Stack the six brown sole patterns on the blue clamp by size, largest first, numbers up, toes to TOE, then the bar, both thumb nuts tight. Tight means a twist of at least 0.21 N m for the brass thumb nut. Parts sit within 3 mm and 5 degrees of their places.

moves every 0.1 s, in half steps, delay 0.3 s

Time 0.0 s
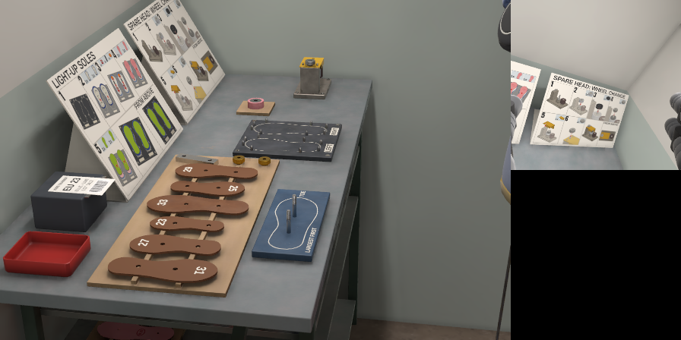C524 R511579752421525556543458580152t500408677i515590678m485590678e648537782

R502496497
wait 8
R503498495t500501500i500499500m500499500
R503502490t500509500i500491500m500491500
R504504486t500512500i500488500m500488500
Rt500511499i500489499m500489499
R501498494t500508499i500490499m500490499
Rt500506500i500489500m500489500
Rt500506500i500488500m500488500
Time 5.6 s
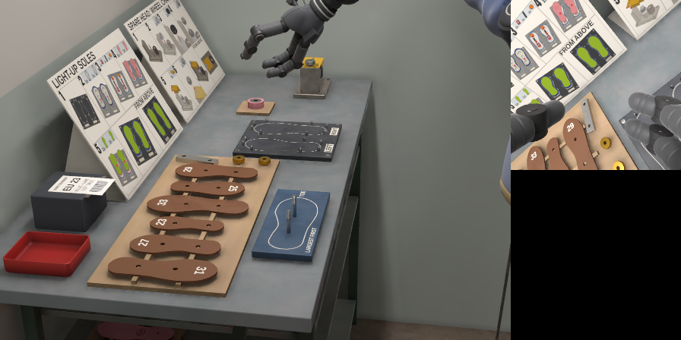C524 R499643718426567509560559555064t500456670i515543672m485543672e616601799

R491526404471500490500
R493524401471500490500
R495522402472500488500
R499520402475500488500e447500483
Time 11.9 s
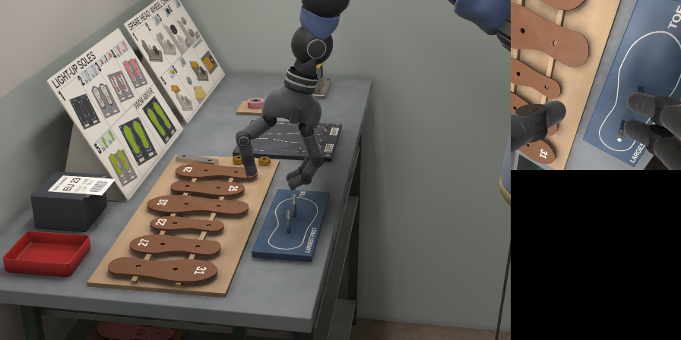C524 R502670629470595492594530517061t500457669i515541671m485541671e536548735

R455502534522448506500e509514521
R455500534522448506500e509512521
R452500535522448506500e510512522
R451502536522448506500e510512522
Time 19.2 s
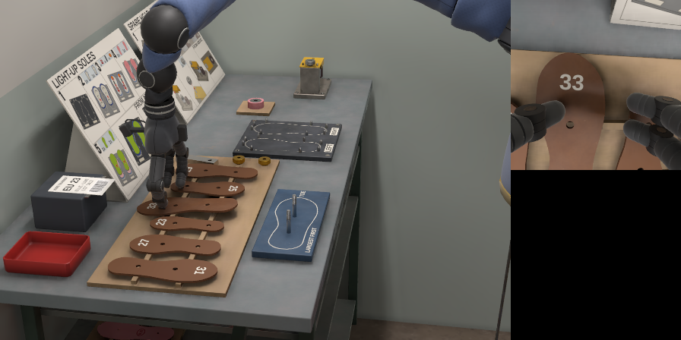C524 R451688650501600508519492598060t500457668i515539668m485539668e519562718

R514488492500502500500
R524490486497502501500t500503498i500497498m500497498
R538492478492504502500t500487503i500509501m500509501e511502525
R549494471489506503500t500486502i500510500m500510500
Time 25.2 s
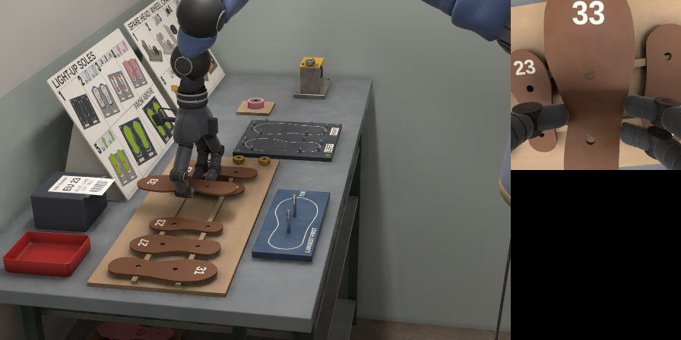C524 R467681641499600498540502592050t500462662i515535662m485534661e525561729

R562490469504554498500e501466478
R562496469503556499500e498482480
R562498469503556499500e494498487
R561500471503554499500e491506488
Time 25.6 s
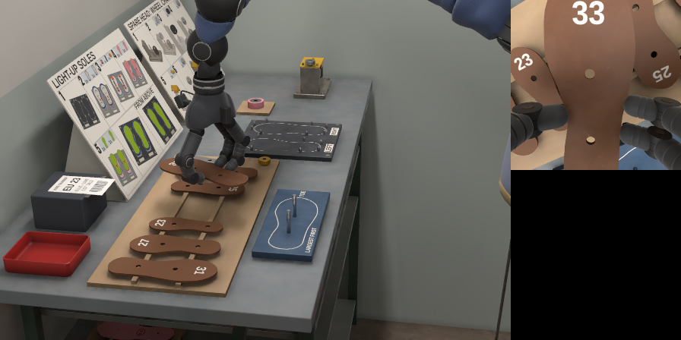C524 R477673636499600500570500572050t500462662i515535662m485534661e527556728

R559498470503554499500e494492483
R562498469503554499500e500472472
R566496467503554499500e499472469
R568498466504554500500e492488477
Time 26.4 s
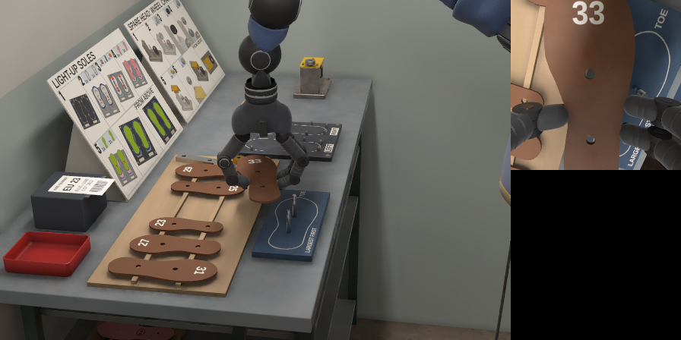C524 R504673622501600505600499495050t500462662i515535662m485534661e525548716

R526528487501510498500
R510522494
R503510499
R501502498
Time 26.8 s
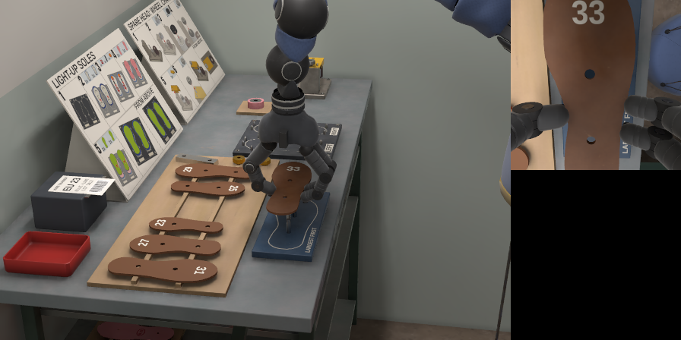C524 R514677618501600506596501474050t500463662i515536662m485535662e522549712

hold
hold
R503500499497500501500
R503504499495498501500
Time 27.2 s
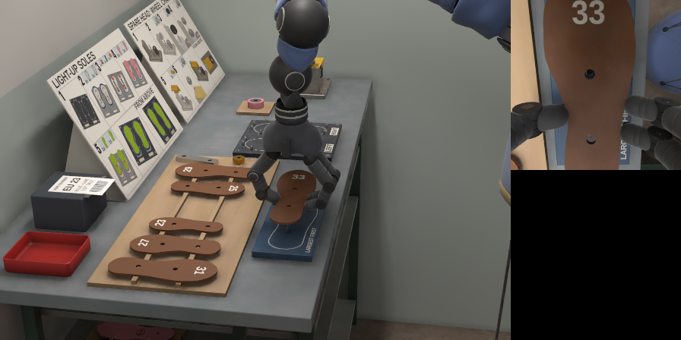C524 R515680617502600506596500472050t500463662i515536662m485535662e521552711

R502506501
R503506499
R504506498
R504506498
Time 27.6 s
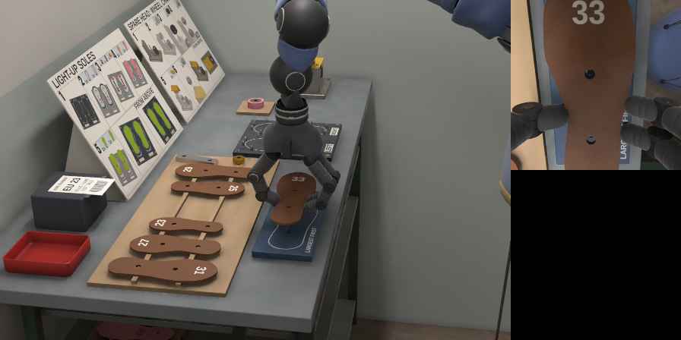C524 R515681617501600504596500473050t500463662i515536662m485535662e521553713

hold
hold
hold
R501508498
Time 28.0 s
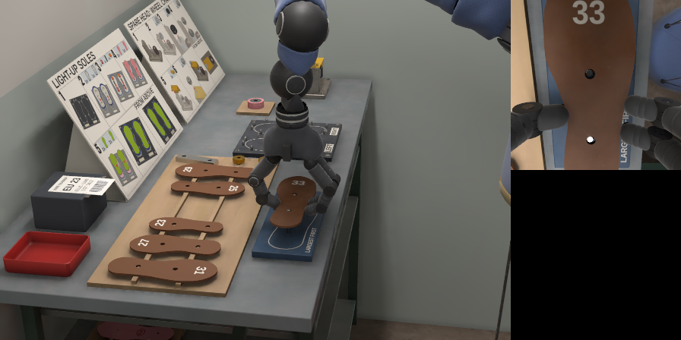C524 R515683617501600504596500473050t500463661i515536662m485535662e520554713

R501518498
R503528499e491518499
R503528499e492518498
R503528499e491520499
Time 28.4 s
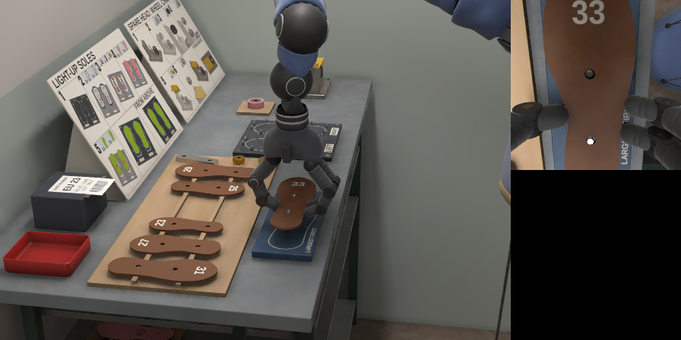C524 R515685617502600504596500473050t500463662i515536662m485535662e519556713

R502522497
R502512497
hold
hold
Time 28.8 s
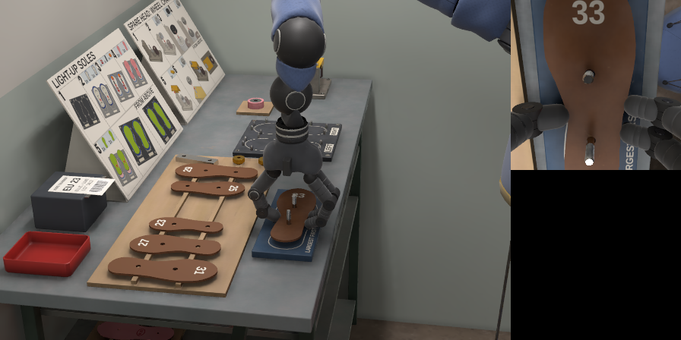C524 R515691618502600504596499473050t500463662i515536662m485535662e518558712

Rt500505498i500497500
Rt500501500i500499500m500499500
Rt500499501i500501501m500501501
Rt500498504i500502504m500502504
Rt500499503m500502504
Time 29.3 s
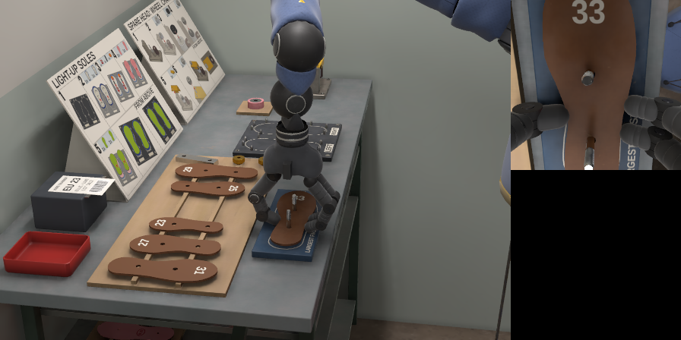C524 R515692617501600504596500473050t500463661i515536662m485535662e517559711

Rt500499502
Ri500501501m500502502
R503500499m500503502
R503494499t500498501
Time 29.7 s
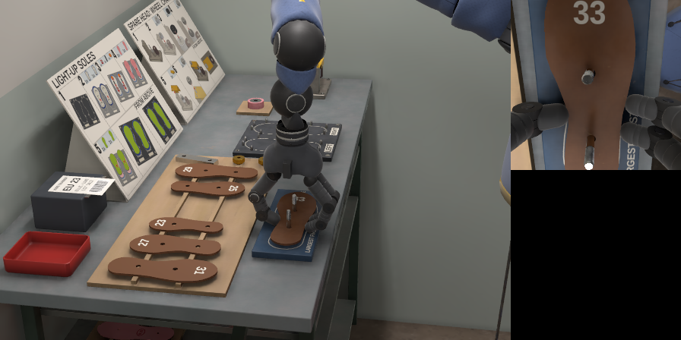C524 R515691617501600504596500473052t500462663i515538665m485536664e518559712

R503484499t500498501m500503502
R503470499t500498502m500503502
R503446499t500499501m500501500
R499430495500504500500m500500499e523460511
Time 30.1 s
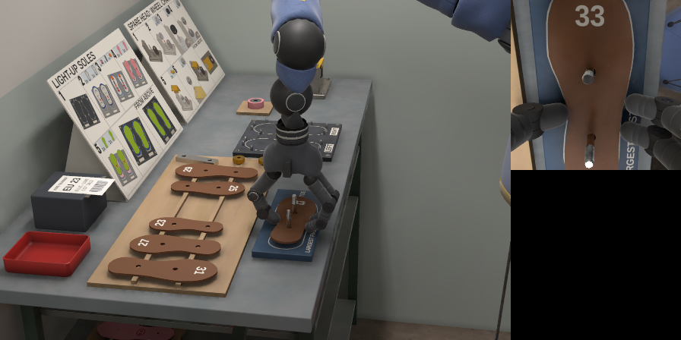C524 R515690617502600504596500473054t500461664i515538666m485537666e518558712

R474428480498516503500t500501499m500499499
R449440464497532510500
R432466454494544510500
R429490452493550512500
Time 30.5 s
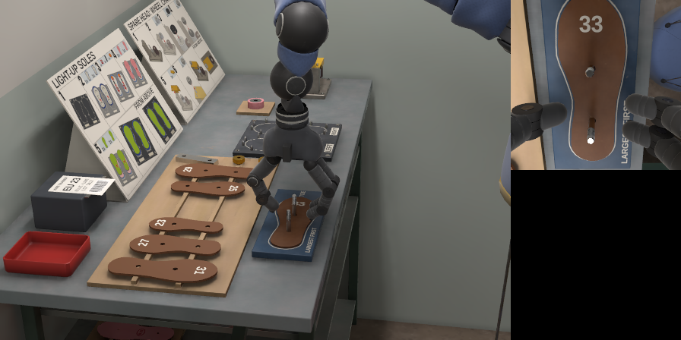C524 R514679617501600503596500471056t500460665i515538666m485539666e522551713

R432502454490552513500e483516478
R437502457487552514500e485516482
R441502459487552514500e485520486
R441504459486552513500e483526485
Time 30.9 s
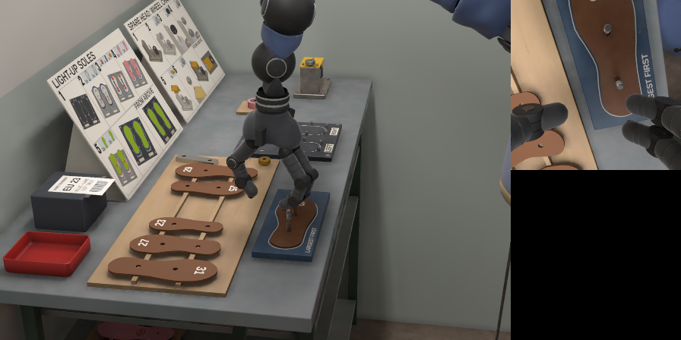C524 R499674608494600500582505442055t500460665i515538666m485538666e519551708

R441504459483552513500e484528488
R441504459483552513500e484528488
R441506459482552511500e482530487
R439504458481550510500e483532485
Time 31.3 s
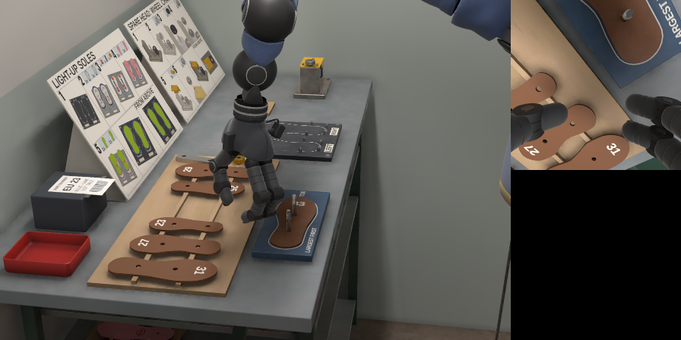C524 R486675599485599495554504416055t500460665i515538666m485538666e516555704

R436504456478550510500e483534485
R434504455478548510500e482536483
R437504457480542507500e482534480
R446504462483536506500
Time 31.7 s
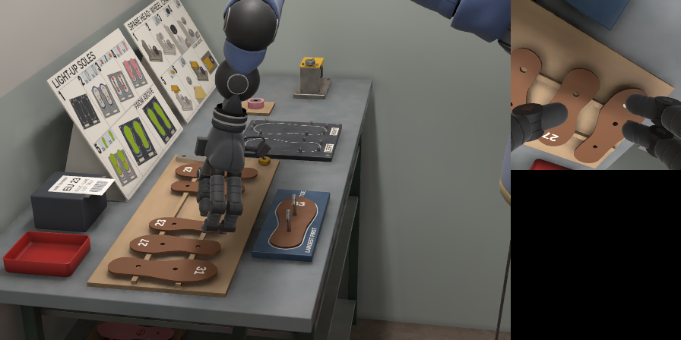C524 R472676591476597490520495402055t500460665i515538666m485538666e513560699

R459504471487526506500
R473502479493516505500
R486498487
hold
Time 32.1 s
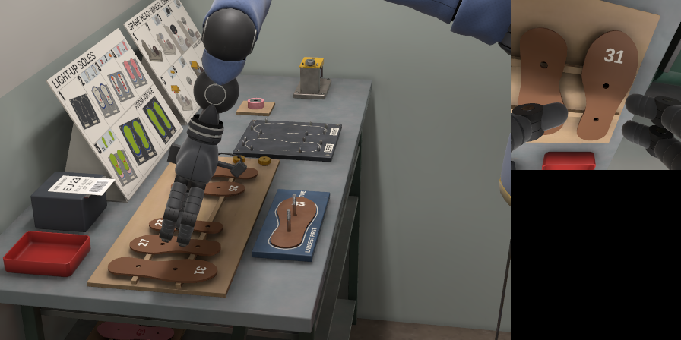C524 R461677583470594486493484402055t500460665i515538666m485538666e510564696

R503498499499500502500
R503498499
R501500498500500500500
R497506494503500495500
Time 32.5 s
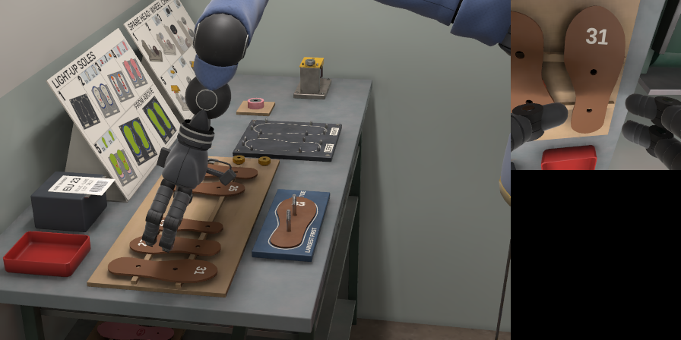C524 R457678581467593486487480403055t500460665i515538666m485538666e509566694

R491512492508500486500
R482520487515502474500
R477528484520504465500e479512397
R480540483523504460500e481510373
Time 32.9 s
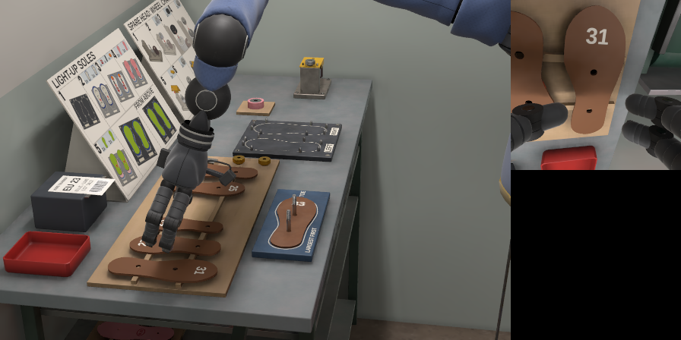C524 R456679580469594486486482403055t500460665i515538666m485538666e508567691

R486542487522504462500e488502366
R494532494514502476500e494502406
R499518497
R502508504
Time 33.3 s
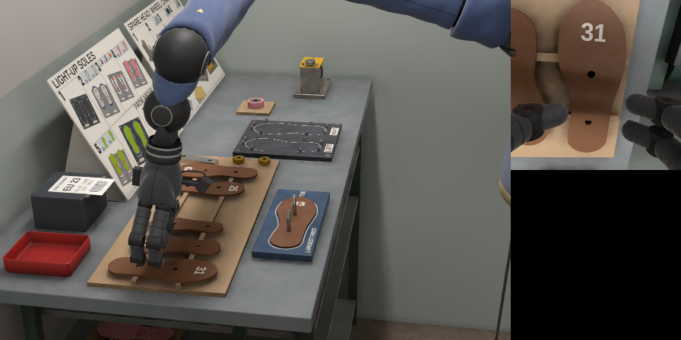C524 R452685579490600498482497402055t500460665i515538666m485538666e505568674

hold
hold
hold
hold
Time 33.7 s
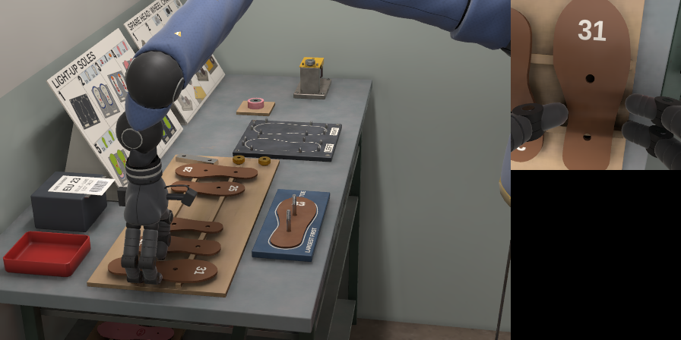C524 R451691578501600504481504402055t500460665i515538666m485538666e504568664

R502502501
R502506504
R503510502
R503510499
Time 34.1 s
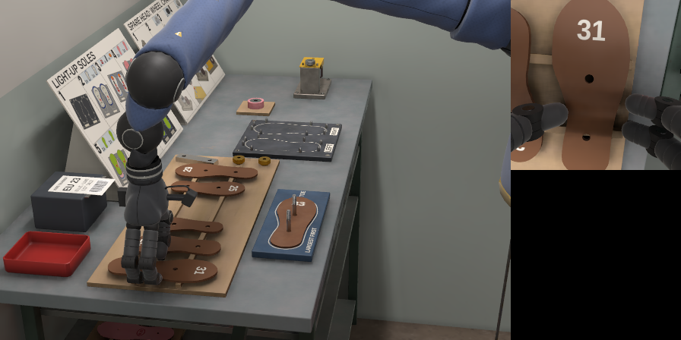C524 R451691578501600504481505402055t500460665i515538666m485538666e504568663

R501506498
R503504499
R502504501
Rm500501500
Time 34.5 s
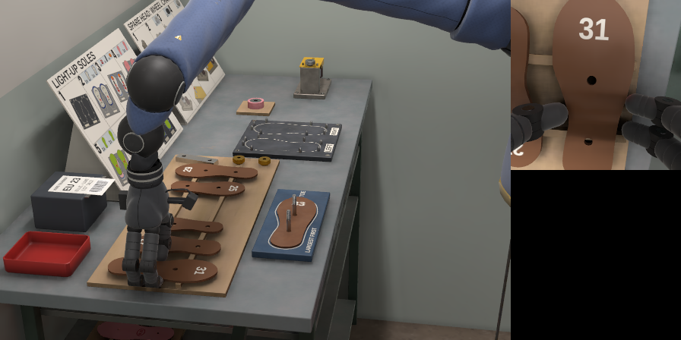C524 R451693579501600504481504402055t500460665i515538666m485538666e504570664

hold
hold
R503502499503502499500t500505494i500495495m500495495
hold
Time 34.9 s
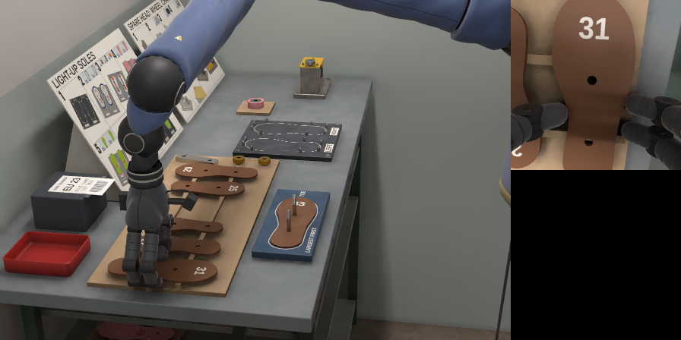C524 R451693579501600504481504402055t500460664i515538665m485538665e504570664

Rt500501500i500499500m500495496
Rt500498503i500501502m500496499
Rt500501502i500498499m500501500
Rt500504500i500496498m500501500
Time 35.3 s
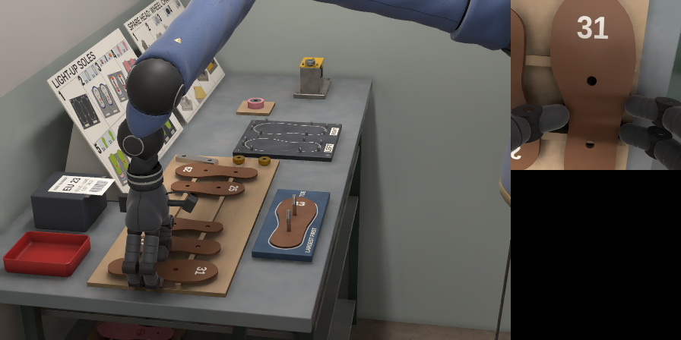C524 R452694579501600505481505402051t500462660i515537662m485534661e504571663

Rt500507499i500494497m500499500
R501498498m500498500
Rt500507496i500493497m500496499
R501496498
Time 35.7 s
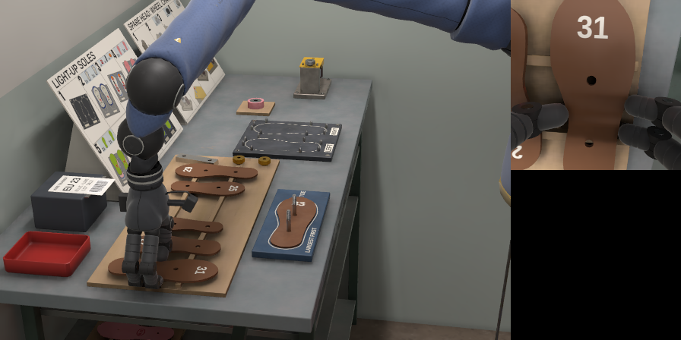C524 R452693579501600505481505402050t500462663i515536662m485533661e504570663

Rm500497499
R503494499
R503494499
R503494499
R503490499
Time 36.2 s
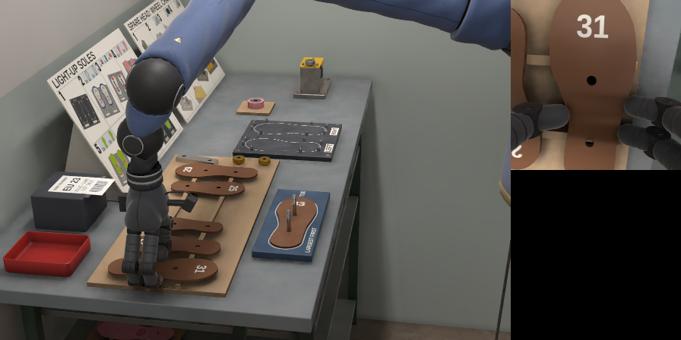C524 R451693579501600505481505402049t500463662i515536661m485533660e504570663

R503486499
R501478498
R502470497
R502472497
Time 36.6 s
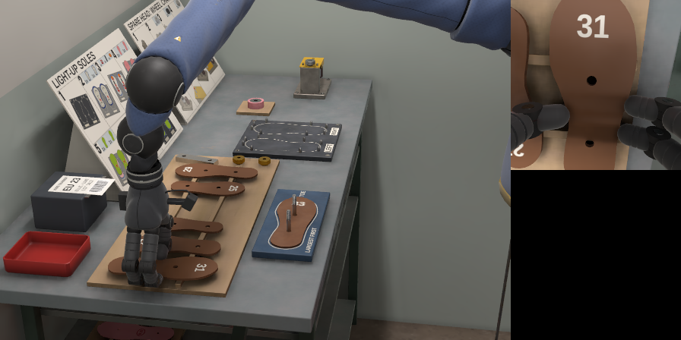C524 R451692579501600505481505402049t500463661i515536661m485533660e504569664

R503484499
hold
hold
hold
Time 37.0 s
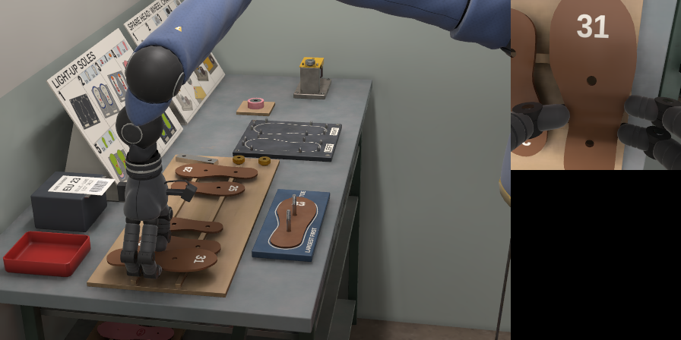C524 R451688579501600505481505402049t500463661i515536661m485533660e505567664

hold
R503486499500496500500
R504472500500492500500
R508452502500484500500e511468502
R517440507500476500500e515458511
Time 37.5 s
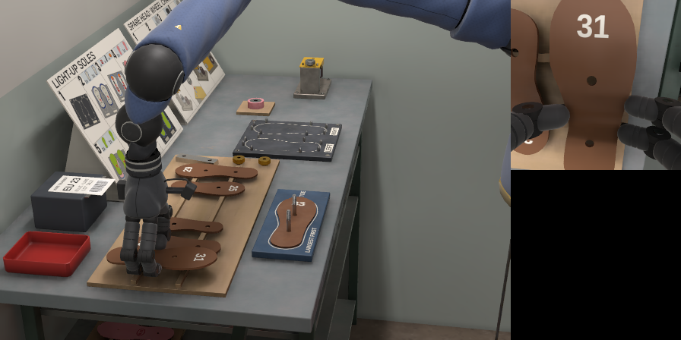C524 R451688579501600505481505402049t500463661i515536661m485533660e505567664

R541438521498464499500e518452536
R564450537498454499500e522454561
R578470550498448499500e522462573
R582488550498446499500e520474574
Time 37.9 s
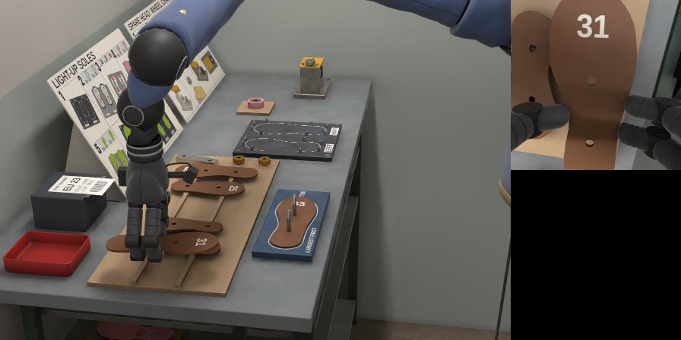C524 R453679580501600505492505400049t500463661i515536661m485533660e507560666

R580498549498444499500e520480569
R578498545500444500500
R578498545500444500500
R578498545501446498500
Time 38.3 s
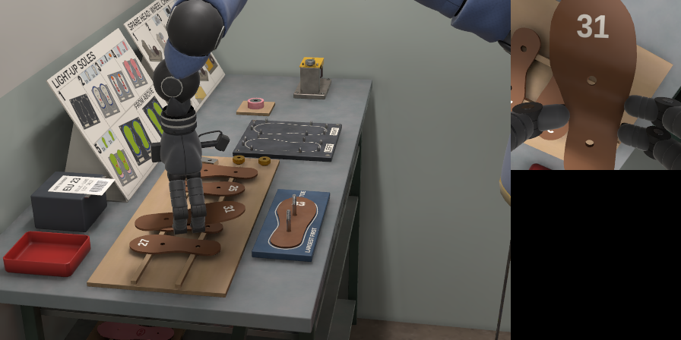C524 R467673589499600503527503404049t500463661i515536661m485533660e512551680

R579500548501446498500e523486564
R580498549500446500500e527484562
R584498551500446500500t500506497i500494498m500498500e529486565
R585498552500446500500e530490564
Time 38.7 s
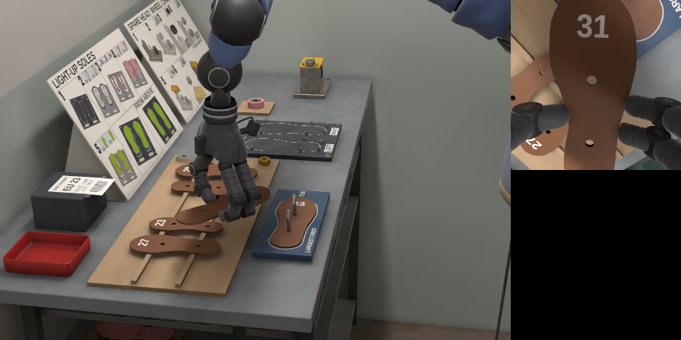C524 R483673598497600502563503422049t500463661i515536661m485533660e517547694

R587502553500448500500e530494564
R584506551502454501500
R569516540503468499500
R547526527501480498500
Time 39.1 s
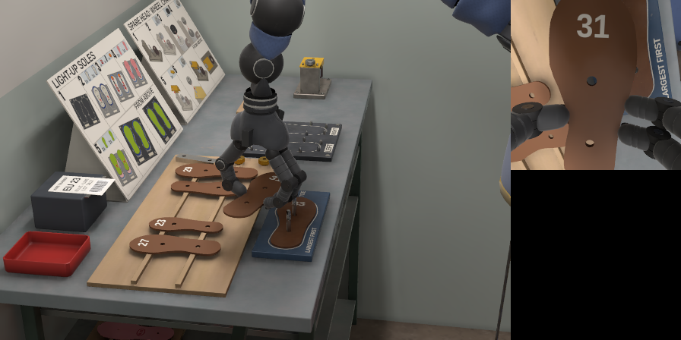C524 R502673611495600500590504457049t500463661i515536661m485533661e525543710

R523530511
R510524503
R503512499
hold
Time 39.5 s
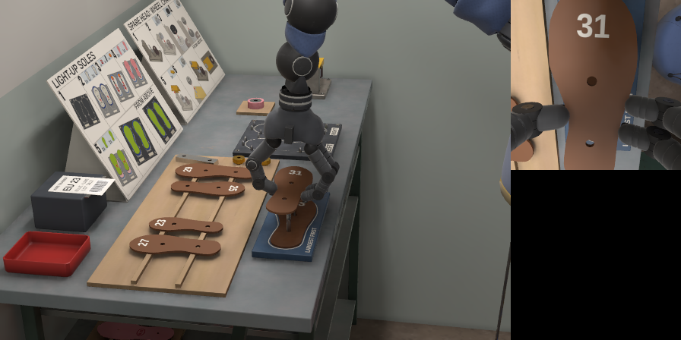C524 R515678619495600499597505477049t500463661i515536661m485533661e527545717

hold
hold
R503500499
R503502499502498501500
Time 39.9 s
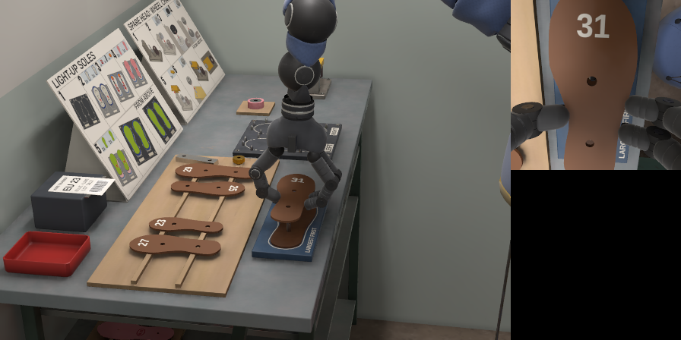C524 R515680619496600499597504477049t500463661i515536661m485533661e526547717

R503504499
R502506497
R501506498
R501506498
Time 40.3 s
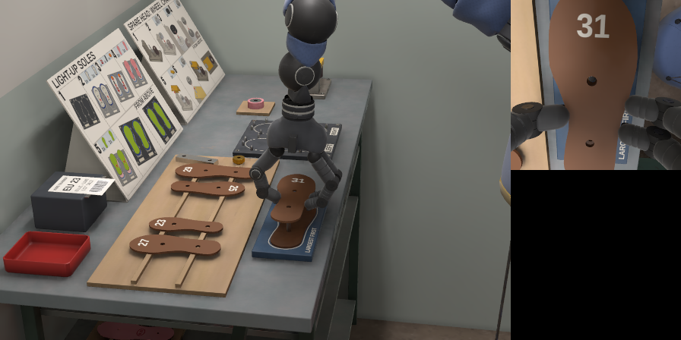C524 R515681619495600499597504477049t500463661i515536661m485533661e526547716

hold
R504500498
hold
hold
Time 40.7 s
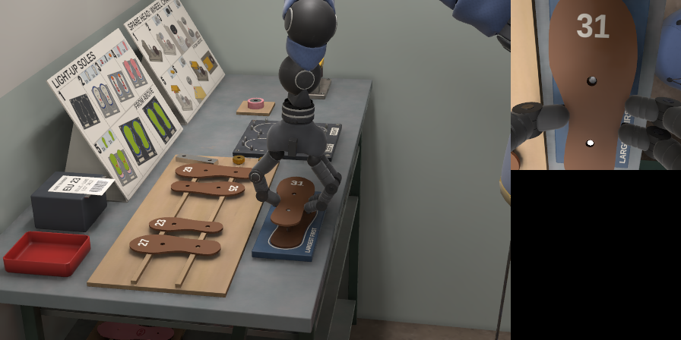C524 R515683619495600499597505478049t500463661i515536661m485533661e525548716

R503506499e498506503
R503516499e495510501
R503524499e491518504
R501526498e488522500
